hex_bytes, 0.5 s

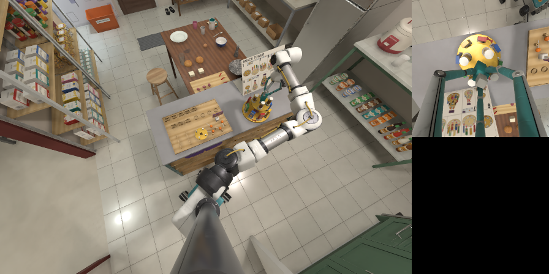R 432 803 658, -3 100 0, -96 -3 29, 29, tips 0 -18 198, 18 9 199, -21 12 199. Base. Head -50 68. Camera 1042, 0 93 37, 100 1 0

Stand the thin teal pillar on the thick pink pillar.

7FC80080E800800800EB38007F27FC800800800800800800800800800800800
